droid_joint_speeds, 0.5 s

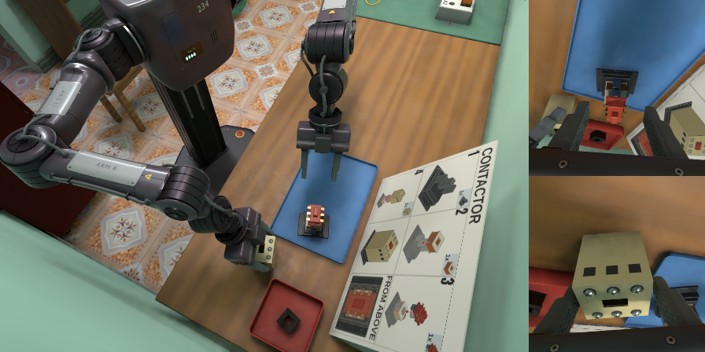R joints 99 54 -101 88 -61 6 89, 615 -250 57, 34 26 -90, -60 80 0, 76. L joints 102 18 -93 80 -65 6 102, 598 -48 135, 29 -38 -88, 80 60 0, 57. Torso joints 604. Base. Camera 803 -362 775, -40 30 -87, 70 71 -8

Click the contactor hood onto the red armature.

[0.00, 0.01, 0.00, 0.02, 0.01, -0.01, 0.00, 0.52, -0.01, 0.32, -0.01, 0.41, 0.01, -0.06, 0.08, 0.45, 0.000, 0.000, 0.000, 0.000]
